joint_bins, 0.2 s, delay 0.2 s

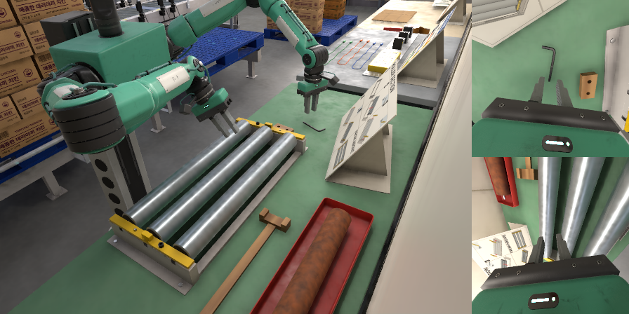R joints 106 33 -99 132 68 -82 6, 488 -68 1024, 53 8 -85, -84 -9 -53, 26. L joints -59 142 35 90 119 -58 -4, 642 335 917, 0 0 -100, -58 -82 0, 25. Torso joints 602. Base. Camera 856 -779 1517, -36 72 -59, 91 41 -6

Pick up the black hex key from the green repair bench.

121 129 132 117 142 170 53 59 127 128 128 128 128 129 128 58 128 128 128 128
